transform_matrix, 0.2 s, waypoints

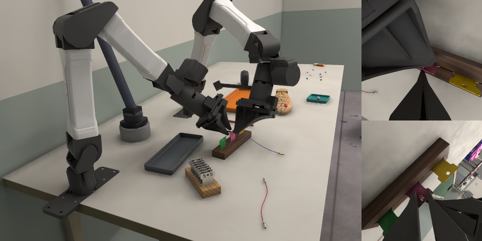R 303 43 47, 76 28 -59, 15 80 58, 15. L 333 44 54, -12 -43 -90, 13 89 -44, 0. Camera 589 -733 409, -46 81 -37, 88 47 -7
right matrix: -0.636 0.153 0.757 0.303 0.530 0.799 0.283 0.043 -0.562 0.581 -0.589 0.047; gripper: 0.015
left matrix: -0.985 0.126 -0.115 0.333 0.164 0.888 -0.430 0.044 0.048 -0.442 -0.896 0.054; gripper: 0.000

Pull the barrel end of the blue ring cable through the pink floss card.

right matrix: -0.638 0.150 0.755 0.303 0.528 0.799 0.287 0.044 -0.560 0.582 -0.589 0.047
left matrix: -0.985 0.126 -0.116 0.333 0.164 0.888 -0.429 0.044 0.049 -0.442 -0.896 0.054
